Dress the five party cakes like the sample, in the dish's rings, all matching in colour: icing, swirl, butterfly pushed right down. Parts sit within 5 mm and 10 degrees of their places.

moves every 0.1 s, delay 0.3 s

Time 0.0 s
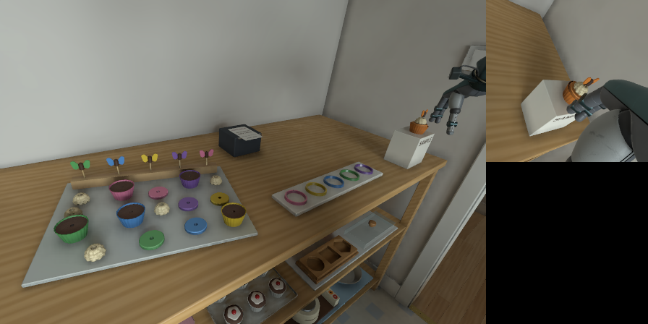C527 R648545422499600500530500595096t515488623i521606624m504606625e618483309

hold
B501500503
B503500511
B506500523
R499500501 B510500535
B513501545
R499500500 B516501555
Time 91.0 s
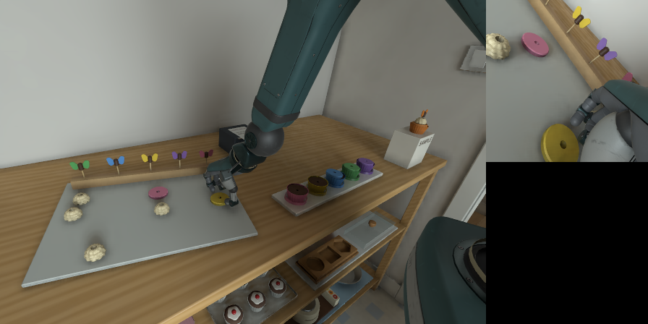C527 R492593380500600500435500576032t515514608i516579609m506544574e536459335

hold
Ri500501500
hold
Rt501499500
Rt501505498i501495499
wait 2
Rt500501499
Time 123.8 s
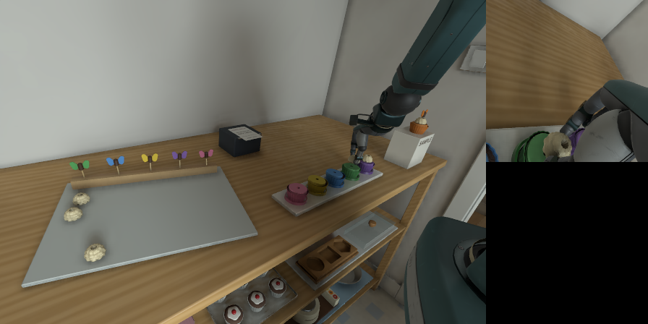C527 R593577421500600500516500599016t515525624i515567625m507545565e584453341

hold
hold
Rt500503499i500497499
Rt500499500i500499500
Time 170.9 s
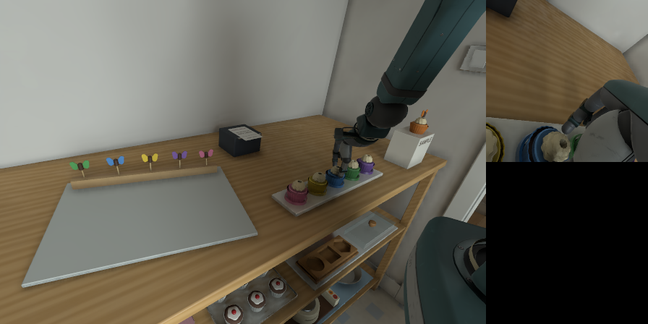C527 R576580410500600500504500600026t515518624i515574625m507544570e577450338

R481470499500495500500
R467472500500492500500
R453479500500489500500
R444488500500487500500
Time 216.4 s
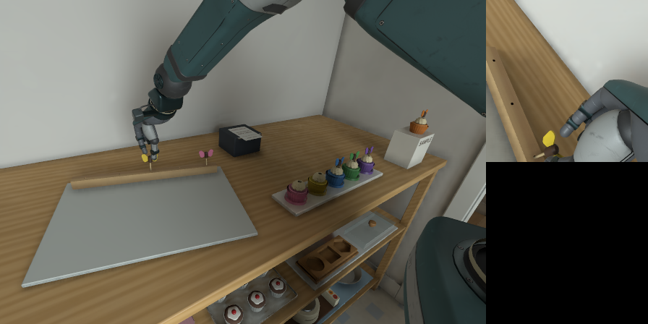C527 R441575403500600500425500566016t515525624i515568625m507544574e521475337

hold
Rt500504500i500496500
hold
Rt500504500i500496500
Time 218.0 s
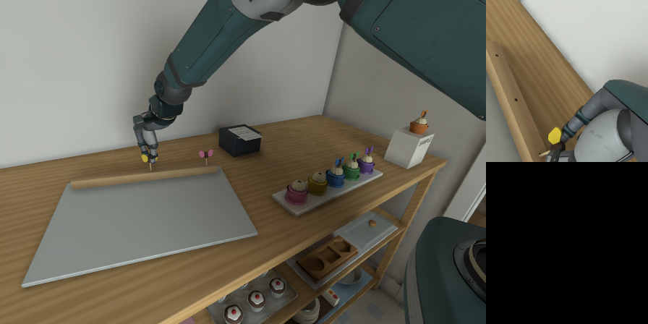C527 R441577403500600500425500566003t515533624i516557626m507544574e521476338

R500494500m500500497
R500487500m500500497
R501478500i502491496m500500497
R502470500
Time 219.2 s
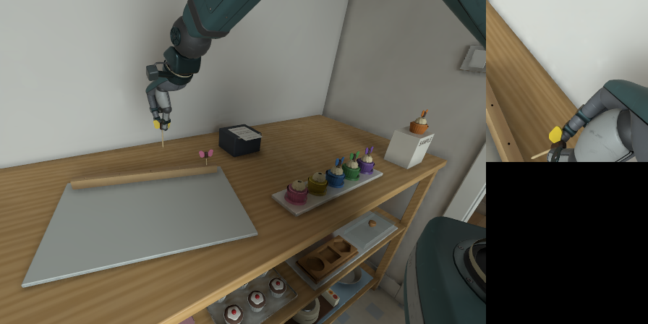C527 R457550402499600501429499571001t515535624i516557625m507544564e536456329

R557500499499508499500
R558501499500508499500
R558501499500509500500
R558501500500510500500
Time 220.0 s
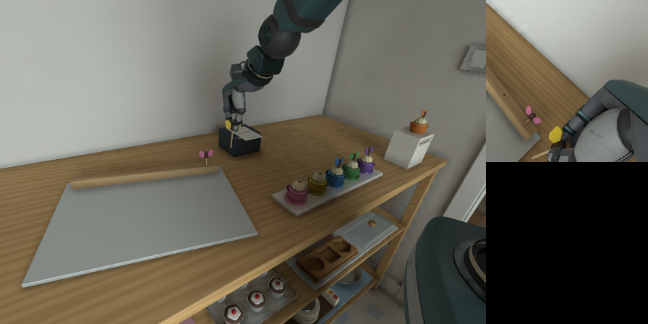C527 R503548400499600500448499586001t515535624i516557625m507545563e558442317

R559500500500512499500
R559500500500512499500
R559501500500513499500
R558503500499513499500
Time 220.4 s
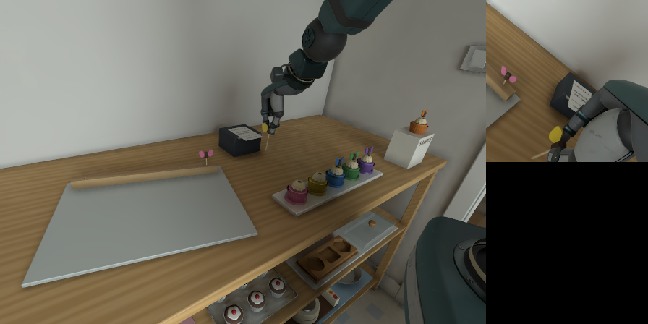C527 R526548399499600500463499593001t515535624i516557625m507545563e566438311

R554504500499513499500
R547505500500511499500
R536507500500508499500
R525508500500506499500
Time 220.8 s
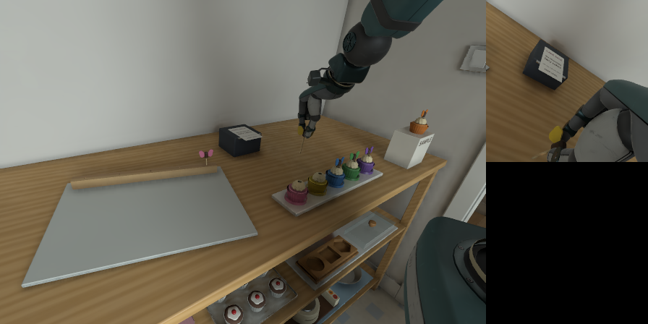C527 R548549398499600500480500598001t515535624i516557625m507545563e572437307

R514506501
hold
hold
hold
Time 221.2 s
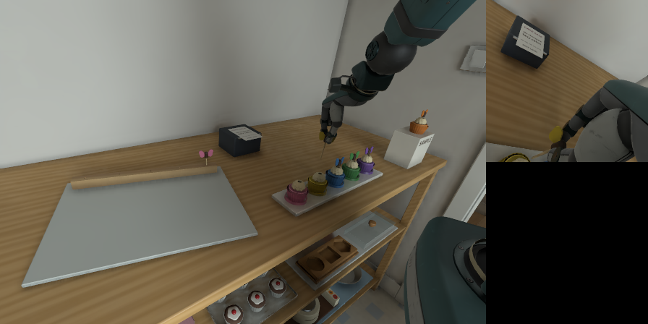C527 R559552398500600500489500599001t515535624i516557625m507545563e573437307

hold
hold
R501508500
R502517500
R502523501
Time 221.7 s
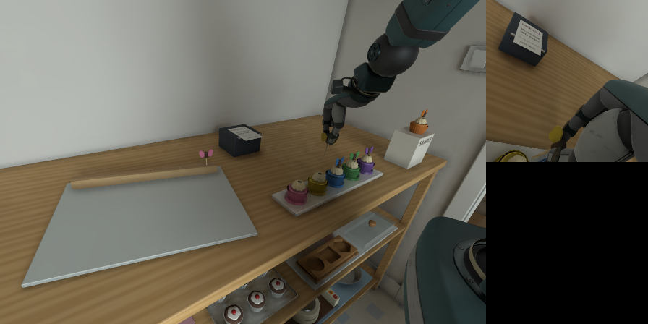C527 R559552398500600500489500599001t515535624i516557625m507545563e573437308

R501524501
R500521500
R500519499
R500518499
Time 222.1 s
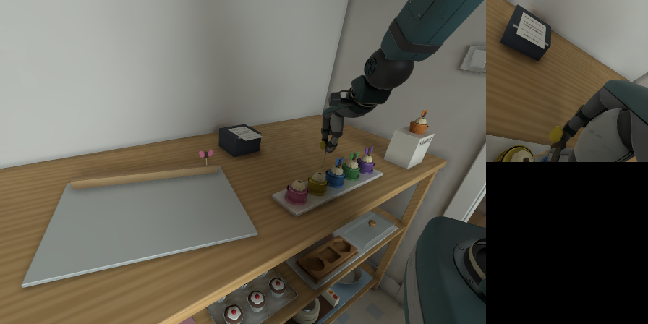C527 R560560398500600500489500599001t515535624i516557625m507545563e573439315

R499518499
R499517500
R500516500
R500513500
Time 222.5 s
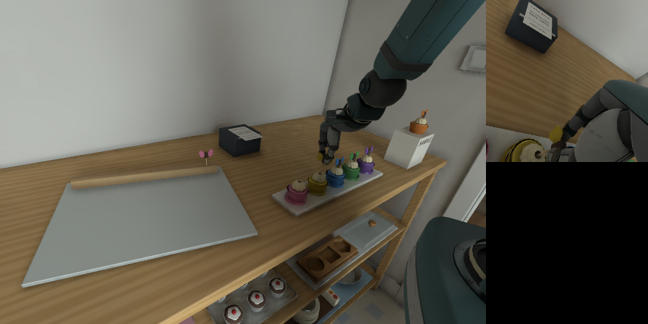C527 R560568398500600500489500599001t515535624i516557625m507545563e572441322

R500510500
hold
hold
R500501499
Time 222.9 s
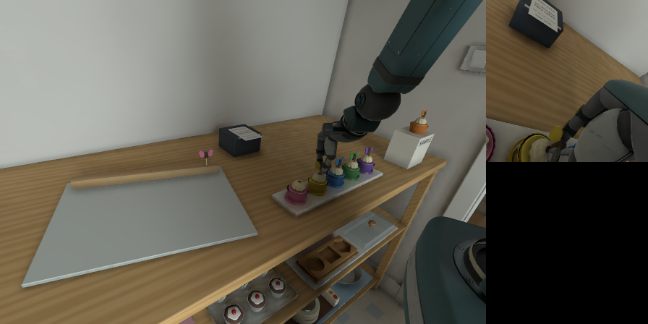C527 R560574398500600500489500599001t515535624i516557625m507545563e571444327

hold
Rt501507498i501493498
Rt500502499i500498499
Rt500499500i500501500
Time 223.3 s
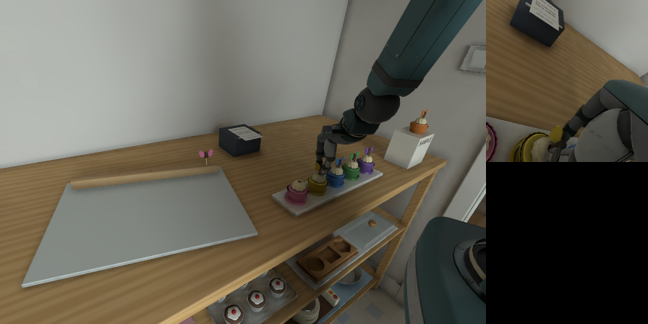C527 R560574398500600500489500599001t515535624i516557625m507545563e571444328

Rt500497500i500503500
Rt500495500i500505500
Rt500491500i499510500m500499505
Rt500494500m500499504
Rm499499508
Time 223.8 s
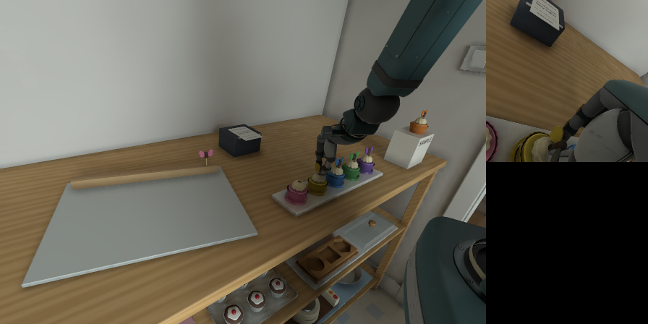C527 R560574398500600500489500599006t515531624i516560625m507545563e571444328

R500499501m499500505
R502497504500501500500
R505495508500502500500m500500502
R508495511500502500500m500500503
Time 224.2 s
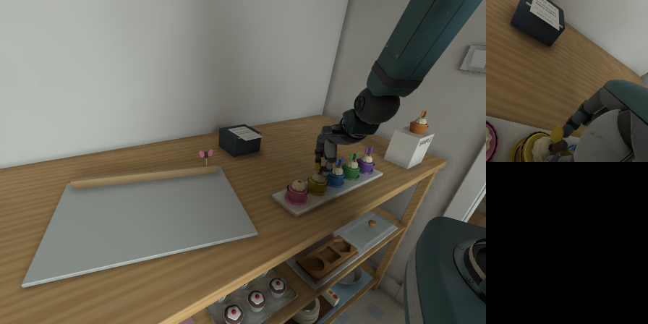C527 R560574398500600500489500599016t515526624i515569625m506543570e571444328

R509497513500503500500
R507499511m500500502
R504500509
R502500505m500500501
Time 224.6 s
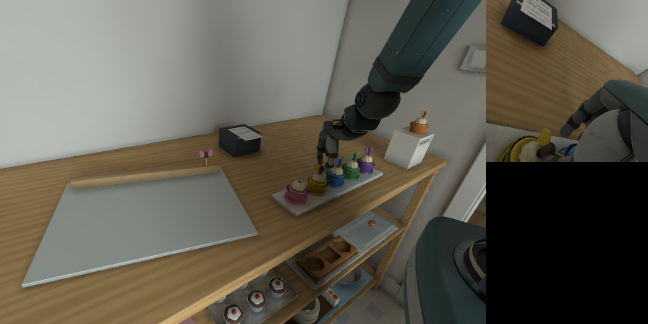C527 R562572402500600500492500600016t515525624i515569625m506543573e572444328

hold
hold
hold
R501492498
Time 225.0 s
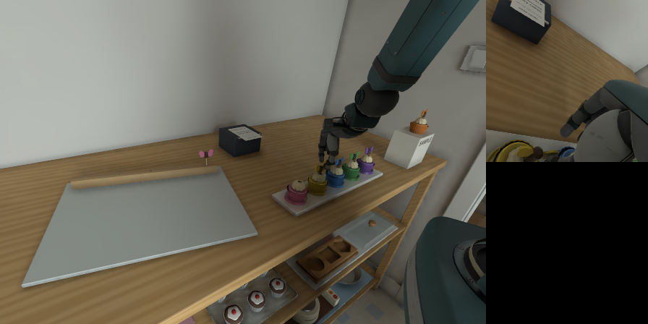C527 R563572404500600500493500600016t515525624i515569625m506543574e572445329

R500484496
R489480498500497500500
R474482503500494500500
R459488507500491500500
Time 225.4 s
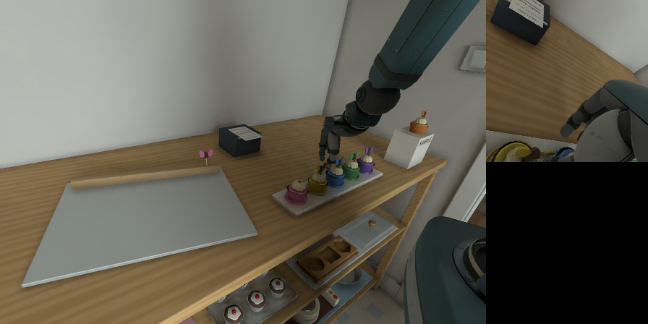C527 R563569404500600500493500600016t515525624i515569625m506543574e573443326

R450494508500489500500
R445498508500488500500
R443499508500488500500
R442500507500488500500
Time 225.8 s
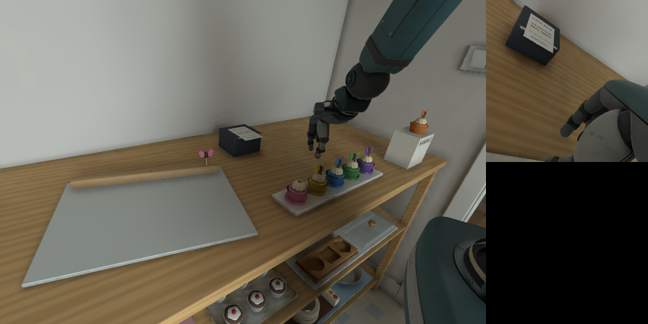C527 R549564406500600500481500598016t515525624i515569625m506543574e569443324

R442500507500489501500
R442500507500490501500
R443500507500490501500
R443500507500490501500
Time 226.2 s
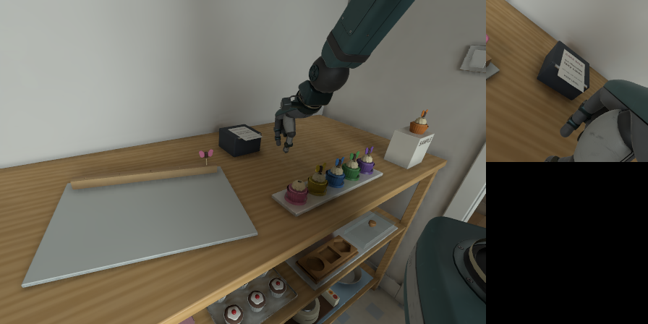C527 R527564410501600500464500593016t515525624i515569625m506543574e561446328

R443501507500491501500
R443502507501491501500
R444503507501492501500
R450504506500493501500
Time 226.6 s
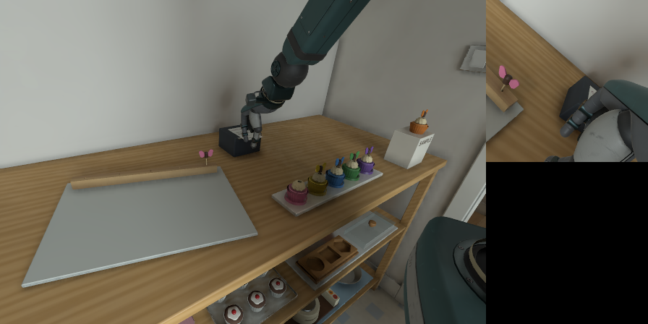C527 R504564413500600500452501588016t515525624i515569625m506543574e552451333

R457506505500494500500
R469509504
R480510502501498501500
R490507500501499501500
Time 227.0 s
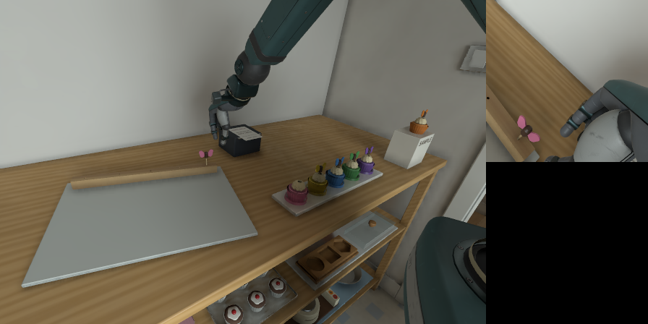C527 R484565416501600500443501582016t515525624i515569625m506543574e542458338

hold
hold
R500500500
R500501500
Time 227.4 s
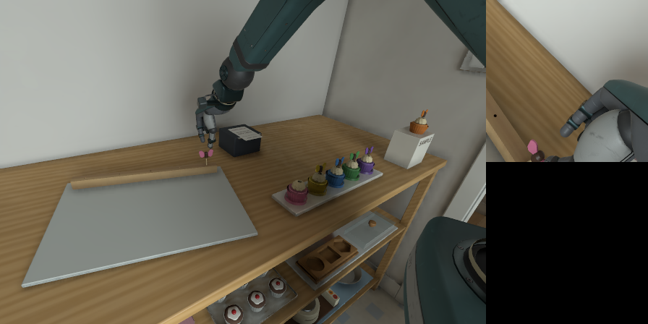C527 R478568417500600500441500581016t515525624i515569625m506543574e539461339

R500505497
R501510494500499500500
R500515495
R500518497
R500515499
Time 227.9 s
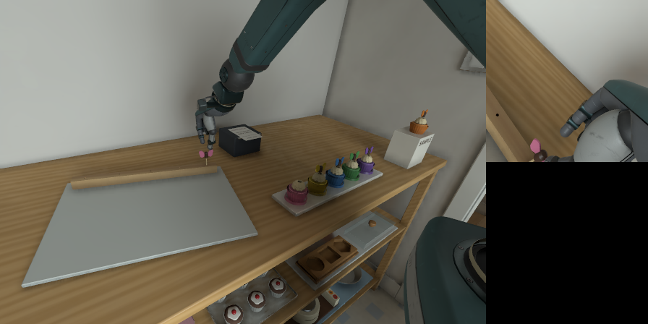C527 R478570416500600500441500581016t515525624i515569625m506543574e539462339

R500510500
R500505500
hold
hold
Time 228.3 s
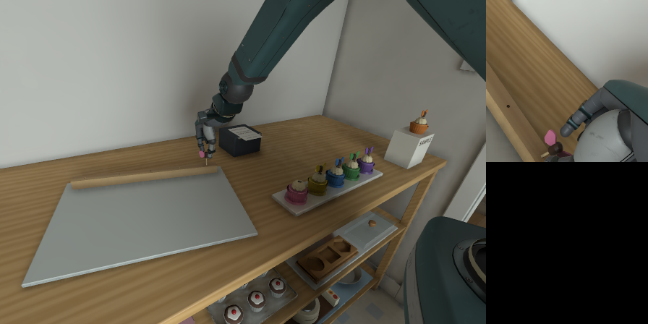C527 R478576415500600500441500580016t515525624i515569625m506543574e537464341

hold
Rt500503500i500496500
hold
Rt500503500i500496500
Rt500503500i500496500
Ri500496500
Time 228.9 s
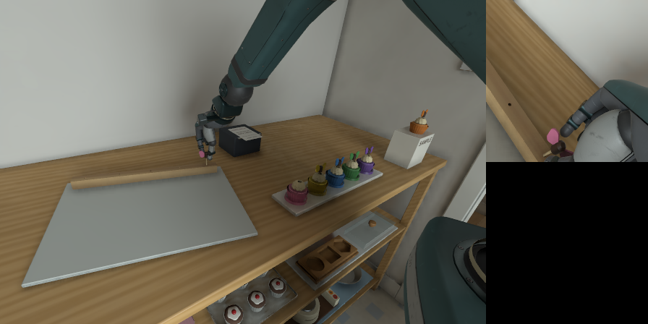C527 R478577415500600500441500580014t515527624i515567625m506543574e537465342

Rt500503500i500496500
Ri501495500
Rt500503500i501495500
Ri500495500
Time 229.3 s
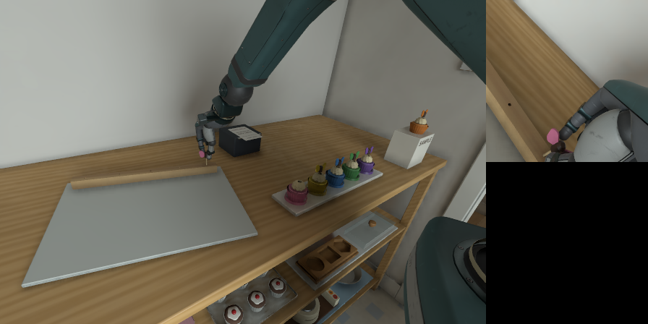C527 R478577415500600500441500580008t515530624i515562625m506543574e537465342

Rt500503500i500495500
Rt500499500i500499500
Rt500503499i501496498m500500499
Rt500508498i501493497m500500497
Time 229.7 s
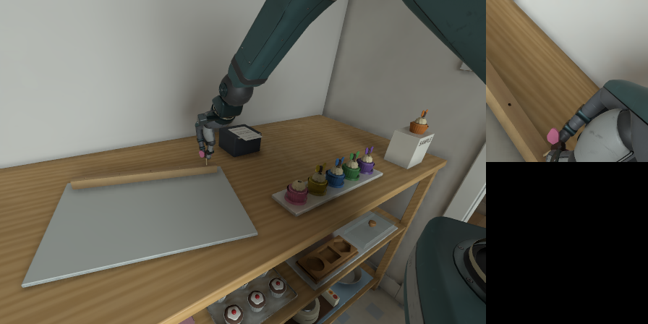C527 R478577415500600500441500580003t515532624i516557626m506543574e537465342

Rt501510497i502491496
R500497500i501492497m500500497
R500491500i501491497m500500497
R500482500m500500497
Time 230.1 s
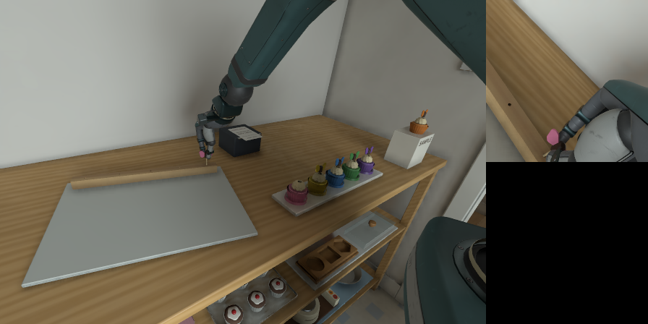C527 R478577415500600500441500580002t515533624i516556625m506544572e537465342

R501474500m500500497
R504466498m500500497
R509459496500501500500
R518457492500502500500t501509498m500500497
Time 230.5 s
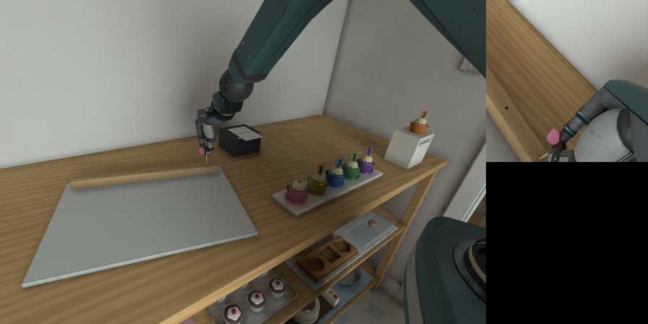C527 R478572415500600500441500580001t515534624i516556625m506544569e539461339

R530462487499503500500
R540472482499504500500m500500497
R546482480499505500500
R550490479499506500500
